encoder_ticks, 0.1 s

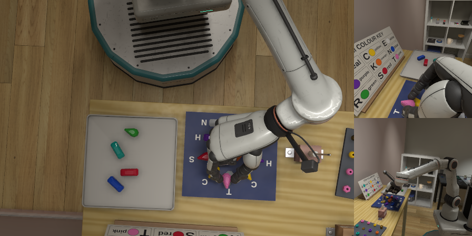R joints -25 14 95 -78 93 125, 666 61 61, 55 -11 -83, -19 -98 1, 5, tips 22 48 177, 23 84 178, 10 64 89, -14 61 80, -31 59 72. Torso joints 285. Base. Camera 579 -42 1011, -7 1 -100, 15 99 0
1760,2203,3130,1157,3105,3467,5,22,48,177,23,84,178,10,64,89,-14,61,80,-31,59,72,285,0,0,2048

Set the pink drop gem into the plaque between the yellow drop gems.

1747,2247,3082,1150,3174,3474,0,24,58,174,24,75,175,10,64,89,-15,60,80,-31,59,72,285,0,0,2048
